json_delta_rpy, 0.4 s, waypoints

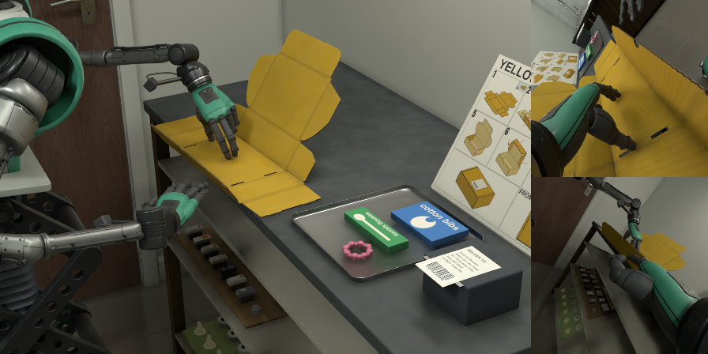R 286 -196 797, 30 42 -86, 50 70 51, 44, tips 56 83 70, 25 139 103, 4 147 108, -34 141 99, -38 120 89. L 491 52 836, 23 -2 -97, -3 100 -3, 94, tips 14 8 124, 24 -101 125, 6 -101 126, -10 -40 66, -22 -39 60. Base. Camera -190 -1657 1679, 37 81 -45, 90 -44 -3

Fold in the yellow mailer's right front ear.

{"right": {"position": {"x": 41.0, "y": -57.4, "z": 12.1}, "rotation": {"roll": -14.4, "pitch": 9.8, "yaw": 7.9}, "grip": 0.47, "thumb": {"thumb_x": 0.7, "thumb_y": 0.0, "thumb_z": 0.7}, "middle": {"middle_x": 0.0, "middle_y": 0.0, "middle_z": -0.1}, "ring": {"ring_x": -1.6, "ring_y": -1.2, "ring_z": 0.8}, "little": {"little_x": 1.5, "little_y": 0.8, "little_z": -0.8}}, "left": {"position": {"x": -1.6, "y": 2.6, "z": -13.2}, "rotation": {"roll": 0.6, "pitch": 0.7, "yaw": 0.5}, "grip": 0.81, "thumb": {"thumb_x": 11.1, "thumb_y": -11.3, "thumb_z": 2.0}, "index": {"index_x": 0.0, "index_y": 16.0, "index_z": 2.0}, "middle": {"middle_x": 0.0, "middle_y": -0.2, "middle_z": 0.0}, "ring": {"ring_x": 0.0, "ring_y": 0.1, "ring_z": 0.0}, "little": {"little_x": 0.1, "little_y": 0.0, "little_z": 0.0}}, "base": {"forward": 0.0, "left": -0.3, "turn_left": 0.0}}
